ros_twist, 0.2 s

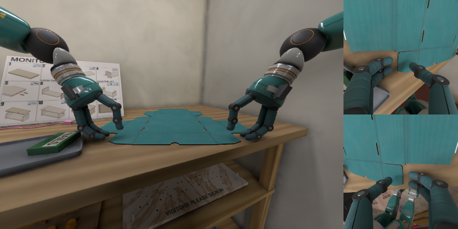R 474 -205 25, 2 49 -87, -3 -87 -49, 34, tips 0 -27 146, 12 24 146, -12 24 145. L 493 151 25, 0 -49 -87, -4 -87 49, 34, tips 0 27 146, 12 -24 146, -12 -24 146. Base. Head -3 13. Camera 187 -4 137, 97 -5 -23, -5 -100 0

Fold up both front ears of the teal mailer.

right_twist: {linear: {x: 0.000, y: 0.007, z: 0.000}, angular: {x: 0.00, y: 0.00, z: 0.00}}
right_gripper: {position: 0.037}
right_thumb: {thumb_x: 0.000, thumb_y: 0.000, thumb_z: 0.000}
right_index: {index_x: 0.000, index_y: 0.000, index_z: 0.000}
right_middle: {middle_x: 0.000, middle_y: 0.006, middle_z: 0.004}
left_twist: {linear: {x: -0.002, y: -0.011, z: -0.002}, angular: {x: 0.00, y: 0.00, z: 0.00}}
left_gripper: {position: 0.038}
left_thumb: {thumb_x: 0.000, thumb_y: 0.000, thumb_z: 0.000}
left_index: {index_x: 0.000, index_y: -0.005, index_z: 0.001}
left_middle: {middle_x: 0.000, middle_y: 0.000, middle_z: 0.000}
cmd_vel: {linear: {x: 0.000, y: 0.000}, angular: {z: 0.00}}
head: {pan: 0.00, tilt: 0.00}
